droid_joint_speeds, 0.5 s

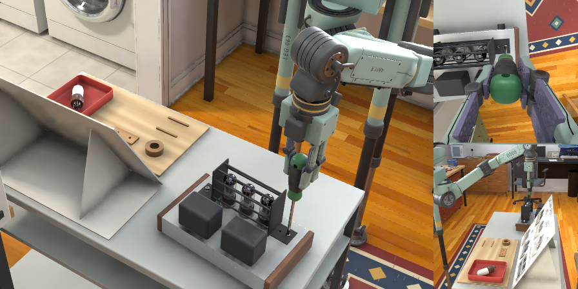R joints -52 110 69 72 76 115 167, 760 124 227, 1 0 -100, 26 97 0, 31. Torso joints 608. Base. Camera 1632 356 1037, -69 -32 -65, -45 89 4

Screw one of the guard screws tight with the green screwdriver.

[0.00, 0.05, 0.04, -0.03, -0.05, -0.01, -0.63, 0.84, 0.000, 0.000, 0.000, 0.000]
